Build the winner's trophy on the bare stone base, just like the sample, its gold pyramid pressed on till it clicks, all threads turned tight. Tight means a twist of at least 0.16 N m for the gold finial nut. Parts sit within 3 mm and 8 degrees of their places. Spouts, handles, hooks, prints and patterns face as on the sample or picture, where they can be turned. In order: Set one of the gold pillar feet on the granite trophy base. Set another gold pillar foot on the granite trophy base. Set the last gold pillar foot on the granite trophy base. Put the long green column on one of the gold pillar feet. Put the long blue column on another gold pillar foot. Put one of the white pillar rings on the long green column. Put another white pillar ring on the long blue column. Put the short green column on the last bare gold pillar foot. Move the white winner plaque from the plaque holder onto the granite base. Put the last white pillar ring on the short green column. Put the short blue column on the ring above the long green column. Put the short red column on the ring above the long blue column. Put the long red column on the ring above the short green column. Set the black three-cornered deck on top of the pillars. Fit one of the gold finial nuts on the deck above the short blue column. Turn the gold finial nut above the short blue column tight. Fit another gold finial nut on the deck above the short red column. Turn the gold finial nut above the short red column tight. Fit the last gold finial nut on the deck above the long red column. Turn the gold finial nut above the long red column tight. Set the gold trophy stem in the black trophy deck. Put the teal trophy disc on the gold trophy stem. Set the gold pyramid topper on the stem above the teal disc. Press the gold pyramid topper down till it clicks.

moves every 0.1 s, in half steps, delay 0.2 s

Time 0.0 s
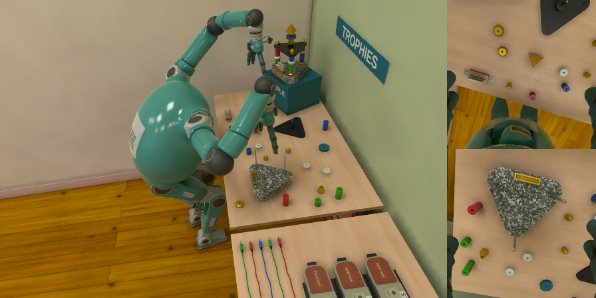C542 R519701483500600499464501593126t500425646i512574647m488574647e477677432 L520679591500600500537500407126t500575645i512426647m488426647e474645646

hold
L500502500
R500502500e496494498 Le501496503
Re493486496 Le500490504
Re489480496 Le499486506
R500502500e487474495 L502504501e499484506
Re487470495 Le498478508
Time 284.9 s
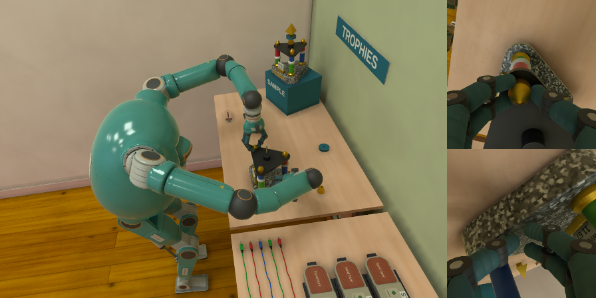C542 R530752473460570559409464482003t500490645i512510647m488510647e493692399 L509721499500600500599500516014t500516645i512486646m488485646e484663569

L501500498500610500500
L501500498499610502500i500510496e500502500
L501500498499610502500
L501500498500610500500
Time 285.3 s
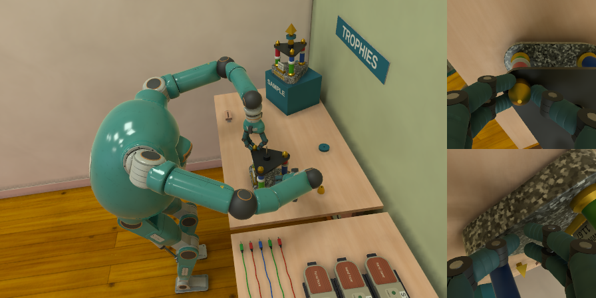C542 R530752473460570559409464482003t500490645i512510647m488510647e493692399 L509721499500600500578500438013t500516645i512486646m488485647e484664569

L500500500500610500500
L500500500500608500500
L500500500500608500500
L498500499500610500500
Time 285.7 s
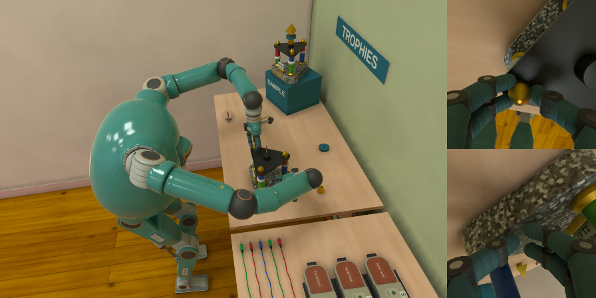C542 R530752473460570559409464482003t500490645i512510647m488510647e493692399 L509722498499600500507500400013t500516645i512486646m488485647e485666569

L500500500500610500500
L500500500499610502500
L499500502499610502500e499498502
Rt500491502 L499500502500610500500
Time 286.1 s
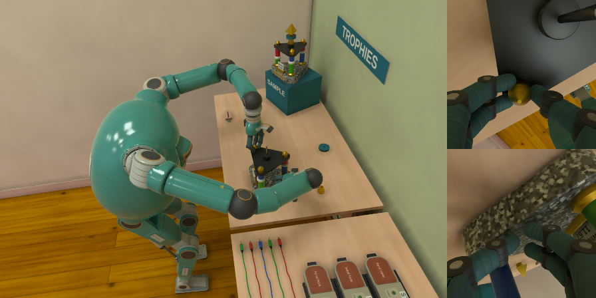C542 R530752473460570559409464482003t500490645i512510647m488510647e493692399 L508722498500600501431500428013t500516645i512486646m488485647e485667569

L499500502500610500500
L500500500499610502500
L502500501499610502500
L502500501500610500500
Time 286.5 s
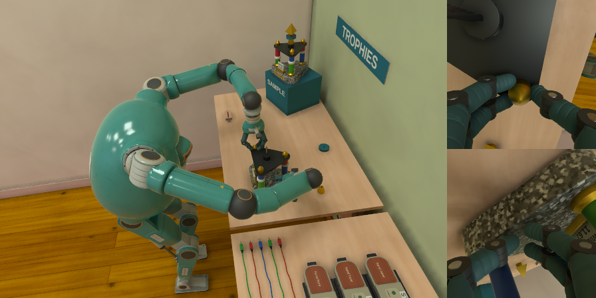C542 R530752473460570559409463481004t500489645i512510647m488510647e493692400 L508722499500600501400500502013t500516645i512486646m488485647e485667569

L502500501500608500500
L502500501500602500500
Rt500492504 L502500501500564500500t500487495i500508497m500511496
L500500500500522500500t500488495i500507497m500510496
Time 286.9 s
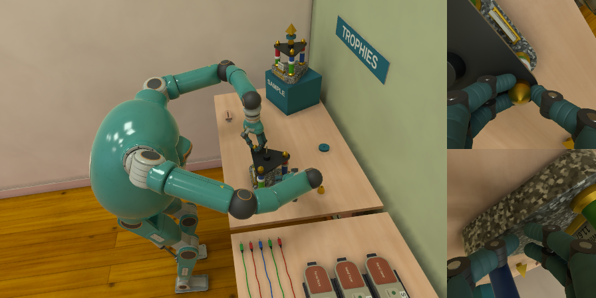C542 R530752473460570559409463482004t500489644i512510647m488510647e493692400 L508722499500600501433500575013t500516645i512486646m488485647e484669569

Lt500490496i500506498m500508497
hold
Lt500492497i500505498m500507498
L501500498500496500500t500497499i500502499m500502499
L503500499500492500500t500501500i500499500m500499500
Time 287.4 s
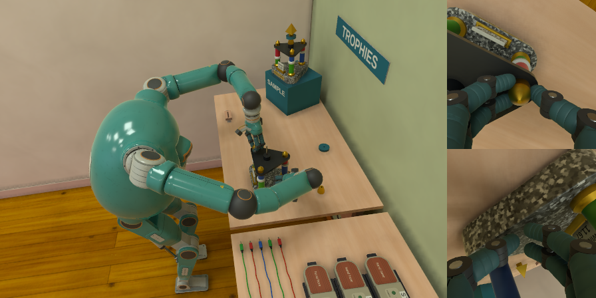C542 R530752473460570559409464482003t500490645i512510647m488510647e493692400 L508722499501600501449500586014t500516645i512486646m488484647e484669569

L502500501499480502500t500502500i500498500m500498500
L500500500500464500500t500503500i500497500m500497500
L501502498500434500500t500504500i500496500m500496500
Rt500492503 L501500498500408500500i500494500m500495500e499492497
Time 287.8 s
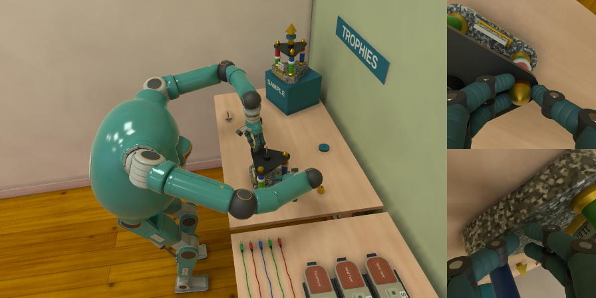C542 R530752473460570559409464482004t500489645i512510647m488510647e493692400 L508721499500600500439500579018t500519646i512484646m488482647e484669569

L501500498500396500500m500497500
L503500499500394500500t500501500
L503504499500394500500
L503500499500394500500
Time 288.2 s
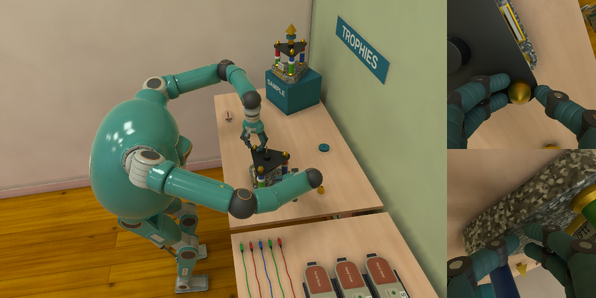C542 R530752473460570559409464482004t500489645i512510647m488510647e493691400 L508721499500600501403500522026t500522646i512479646m488478647e484668569

L501500498500394500500
L501500498500392500500e500490500
Rt500492502 L503500499500392500500
L503498499500394500500
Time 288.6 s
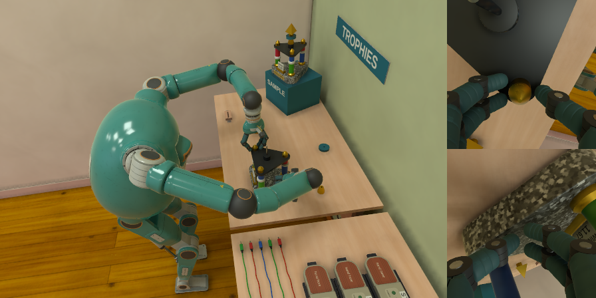C542 R530752473460570559409464482003t500490645i512510647m488510647e493691400 L508722498500600500417500445027t500522646i512478646m488478647e484667569

L502500501500392500500
L504500502500392500500
L504500502500392500500
L502500501500394500500
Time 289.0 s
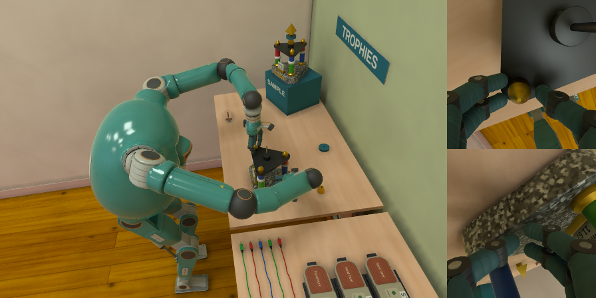C542 R530752473460570559409464482004t500489645i512510647m488510647e493691400 L509721498500600500483500401027t500522646i512478646m488478647e484666569

L502500501500394500500e500488500
Rt500492503 L502500501500392500500
L502500501500394500500
L502500501500402500500
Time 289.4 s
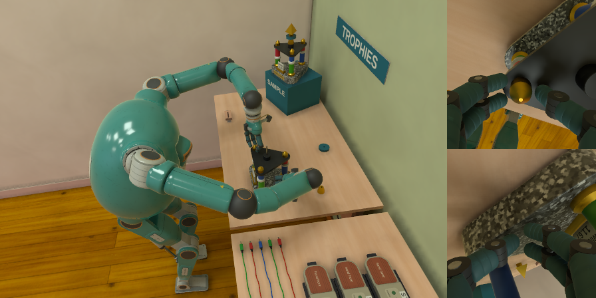C542 R530753473460570559409464482004t500490645i512510647m488510647e493692399 L509721499500600500559500420027t500522646i512478646m488478647e484664569

Rt500492504 L500500500500438500500
L501500498500478500500
hold
hold
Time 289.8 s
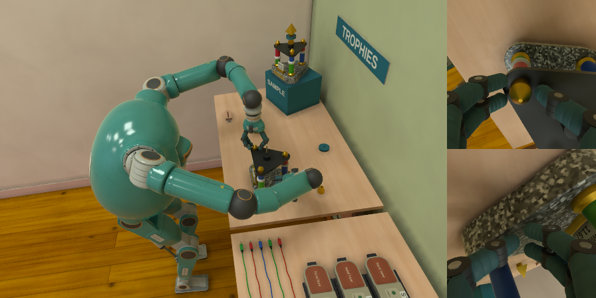C542 R530752473460570559409464482003t500490645i512510647m488510647e493692399 L509721499501600500594499465027t500522646i512478646m488478647e484663570

Rt500492503 Lt500495500i500504500m500505500
L500502500500504500500i500505500m500506500
L500502500500508500500t500494500m500506500
L502500501500510500500t500497500i500505500m500506499
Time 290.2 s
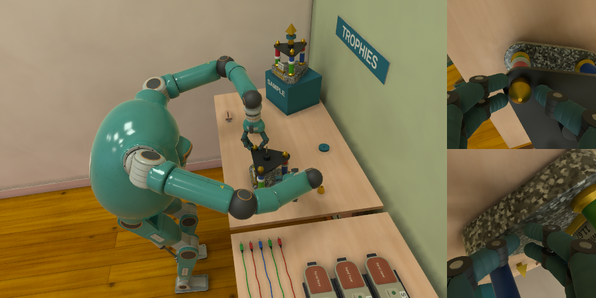C542 R530752473460570559409464482003t500490645i512510647m488510647e493692399 L509721499501600500593499464021t500519646i512481646m488481647e484663569

L502500501499518502500t500500499i500505500m500506499
L500502500499532502500t500500499i500505500m500501499
L500502500500562500500t500497499i500501500m500502499
L501500498500592500500t500491497i500503498m500505498
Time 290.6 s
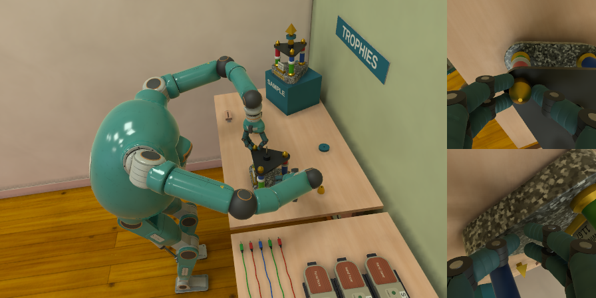C542 R530752473460570559409464482003t500490645i512510647m488510647e493692399 L509721499500600499587500450017t500519646i512485647m488485647e484664570

L501500498500606500500t500486495i500506497m500509497
L501500498500608500500i500508497m500510497
L500500500500606500500t500486495i500509497m500511496
L500500500500606500500t500485494i500510496m500512495e499498497
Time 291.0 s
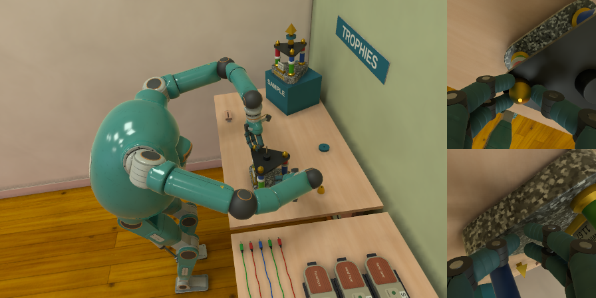C542 R530752473460570559409464482003t500490645i512510647m488510647e493692399 L509721498500600500530500405014t500517645i512485646m488485647e484665569

Rt500492502 L500500500500606500500
L500500500500608500500t500485494
L500500500500606500500
L500500500500606500500
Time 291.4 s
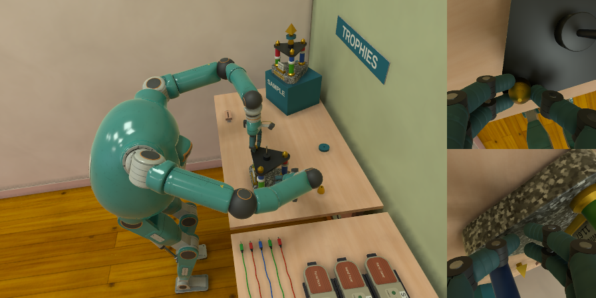C542 R530752473460570559409464482003t500490645i512510647m488510647e493691400 L509721498499600500452500412014t500516645i512486646m488485647e484666569

L500500500500608500500t500487495i500509497m500510496
Rt500492503 L500500500500608500500t500489496i500507498m500509497
L500500500500608500500
L500500500500606500500
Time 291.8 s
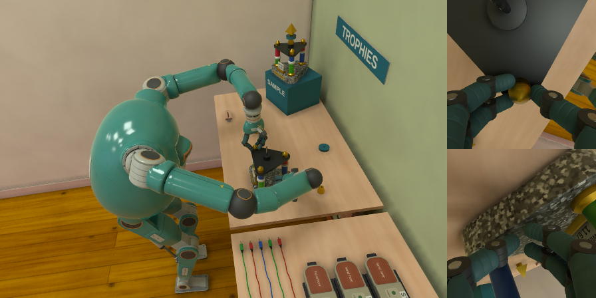C542 R530753473460570559409463482003t500490645i512510647m488510647e493691400 L508721499500600501403500475014t500517645i512485646m488485647e484667569

L500502500500608500500i500508497
L500502500500608500500
Rt500491504 L500500500499606502500t500488496i500509497
L500500500501600503500t500487495i500510496m500511496
